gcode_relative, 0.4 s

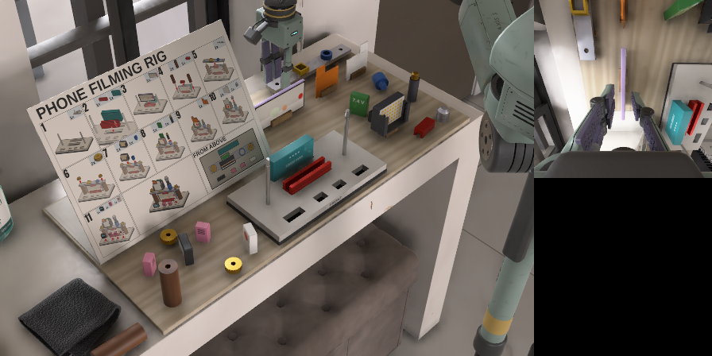R 737 82 128, -1 0 -100, -100 -3 1, 27. Base. Camera -235 953 1039, 56 -48 -68, -65 -76 0

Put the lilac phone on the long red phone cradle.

G91 G1 X0.3 Y-0.1 Z-6.9
